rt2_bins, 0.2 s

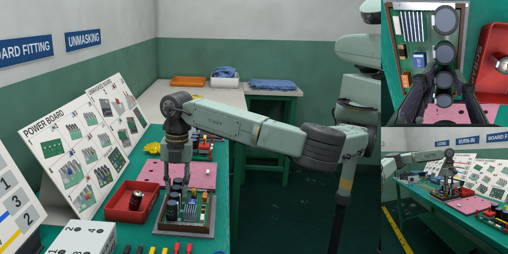R 776 -26 68, 0 0 -100, 94 -33 0, 33. Base. Camera 952 814 543, -24 -92 -32, -97 24 1

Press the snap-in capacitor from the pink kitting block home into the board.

0 128 127 132 128 128 128 252 128 128 128
